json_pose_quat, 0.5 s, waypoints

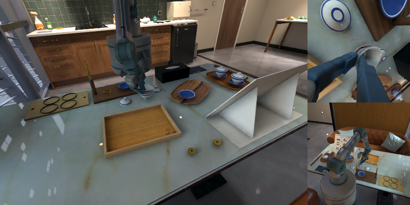R 456 -276 806, -10 36 -93, -25 89 38, 5. Base. Camera 988 -703 1187, -60 57 -56, 71 71 -3
{"arm": {"position": [0.456, -0.276, 0.806], "rotation": [0.026, 0.134, -0.972, -0.191], "gripper": 0.005}, "base": [0.000, 0.000, 0.000]}

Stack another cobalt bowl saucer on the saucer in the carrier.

{"arm": {"position": [0.457, -0.278, 0.811], "rotation": [0.025, 0.133, -0.972, -0.190], "gripper": 0.016}}
